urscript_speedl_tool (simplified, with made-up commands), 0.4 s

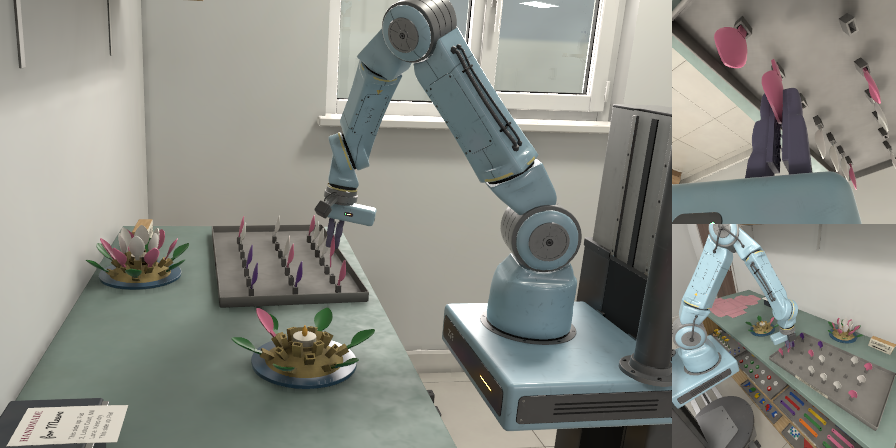R 10 404 1320, -14 99 -2, -98 -13 15, 3. Base. Camera 508, 1 27 96, 100 -4 0

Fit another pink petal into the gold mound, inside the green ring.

speedl(in_tool([0.184, 0.007, 0.000, 0.33, 0.21, 1.12]), a=5)
rq_move(255)
set_base([0.000, 0.000, 0.000])
